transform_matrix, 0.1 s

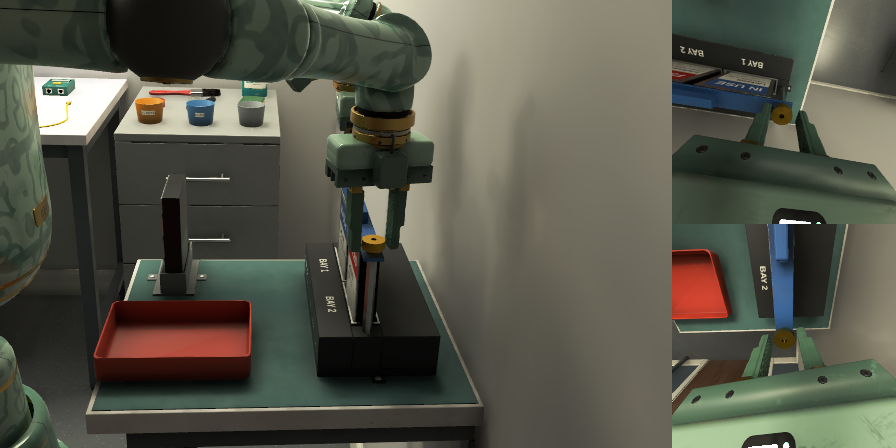R 556 -133 1005, 0 0 -100, 98 19 0, 36. L 560 121 1003, 0 1 -100, 5 100 1, 35. Base. Camera 417 -915 1356, 11 91 -39, 99 -10 5
right matrix: -0.193 0.981 -0.003 0.556 0.981 0.193 -0.004 -0.133 -0.003 -0.003 -1.000 1.005; gripper: 0.036
left matrix: -0.999 0.048 0.000 0.560 0.048 0.999 0.008 0.121 0.000 0.008 -1.000 1.003; gripper: 0.035
base: 0.000 0.000 0.000

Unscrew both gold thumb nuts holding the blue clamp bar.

right matrix: 0.332 0.943 -0.002 0.556 0.943 -0.332 -0.010 -0.132 -0.010 0.002 -1.000 1.004
left matrix: -0.832 0.555 0.001 0.559 0.555 0.831 0.015 0.121 0.008 0.013 -1.000 1.003; gripper: 0.040
